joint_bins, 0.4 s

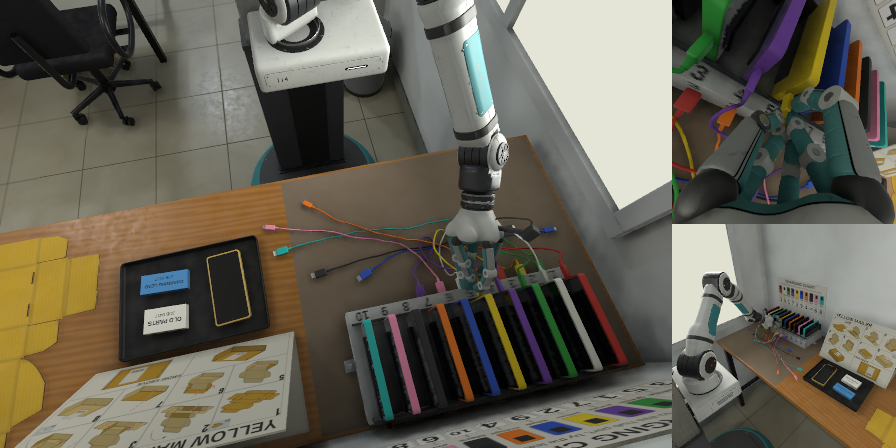R joints -32 41 101 -98 34 -133, 713 243 917, 78 -17 -60, -28 -96 -9, 6, tips 0 -7 148, 27 -10 143, 10 -5 148, 12 9 146, 2 5 146. Torso joints 654. Base. Camera 822 -38 1599, -38 6 -92, 20 98 -2

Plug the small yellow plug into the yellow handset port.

126 129 135 95 140 163 43 128 128 128 128 128 128 128 129 129 128 128 129 127 128 129 128 128 128 128
